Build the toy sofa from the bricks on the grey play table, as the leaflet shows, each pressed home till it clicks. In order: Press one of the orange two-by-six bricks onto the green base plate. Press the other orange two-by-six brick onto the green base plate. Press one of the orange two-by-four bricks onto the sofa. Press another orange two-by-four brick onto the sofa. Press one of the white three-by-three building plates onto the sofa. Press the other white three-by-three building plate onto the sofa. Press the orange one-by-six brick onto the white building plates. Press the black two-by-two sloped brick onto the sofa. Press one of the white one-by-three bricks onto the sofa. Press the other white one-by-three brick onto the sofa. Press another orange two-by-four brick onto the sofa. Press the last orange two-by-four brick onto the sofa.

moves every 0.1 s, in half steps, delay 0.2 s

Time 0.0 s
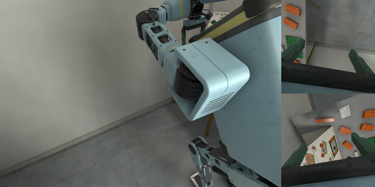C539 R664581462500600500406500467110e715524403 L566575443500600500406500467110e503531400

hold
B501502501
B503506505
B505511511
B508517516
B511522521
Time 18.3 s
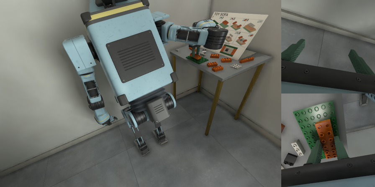C539 R592625498500600501408500460030e587566420 L376756457499584554591479536110e397638409

hold
R501506503
R500510504
R500512504
R499510502
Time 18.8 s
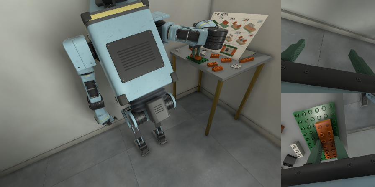C539 R593626498500600501408500460030e587566420 L376756457499584554591479536110e397638409

hold
hold
hold
R501500498500498500500
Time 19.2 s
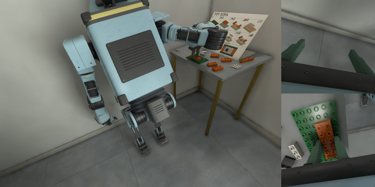C539 R592628498500600501408500460030e587567421 L376756457499584554591479536110e397638409

R502502496
hold
hold
hold
R500506500
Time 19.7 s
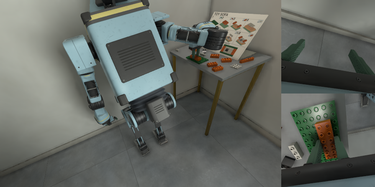C539 R592628498500600501409500459030e587567420 L376756457499584554591479536110e397638409

R500512500
R500518500
R500524500
R500530500
R500536500
hold
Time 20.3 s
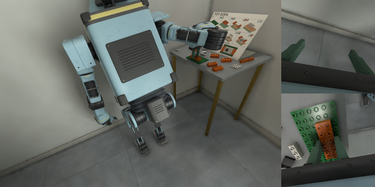C539 R592628498501600501409501459030e587567420 L376756457499584554591479536110e397638409

hold
R500518500
R500506500
R500502500
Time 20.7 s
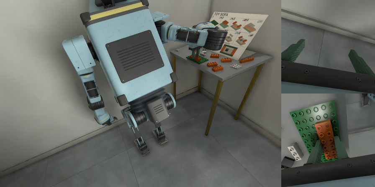C539 R592629498501600501409501459030e587567420 L376757457499584554591479536110e397638409

R500500500499500502510
hold
hold
hold
